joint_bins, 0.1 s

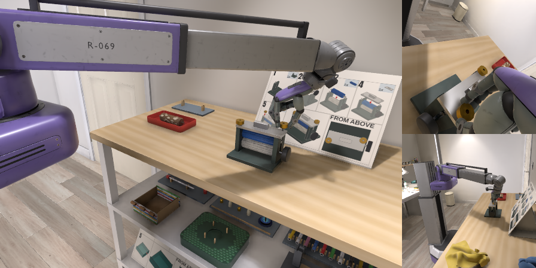R joints 41 86 315 23 -115 -139, 613 -413 131, 0 0 -100, -22 98 0, 20, tips 15 29 121, 24 64 123, 7 65 122, -8 28 64, -17 31 56. Torso joints 713. Base. Camera -155 -558 421, 79 45 -41, 50 -87 1

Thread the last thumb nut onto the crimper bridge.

129 128 126 131 130 133 15 128 128 128 128 128 128 128 128 128 128 128 128 128 128 128 128 128 128 128
